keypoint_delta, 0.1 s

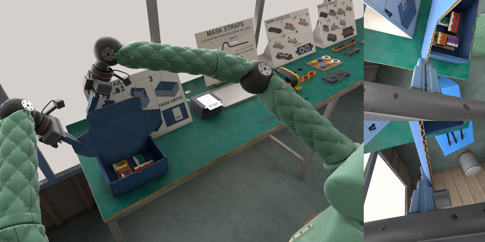R -324 486 647, -43 86 -27, 54 1 -84, 0. L -393 591 606, 43 86 28, 53 1 -85, 2. Base. Camera 782, -3 64 77, 100 4 0

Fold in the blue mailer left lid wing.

R518512472500500500499500500 L500503501499500503503500495 B500500500
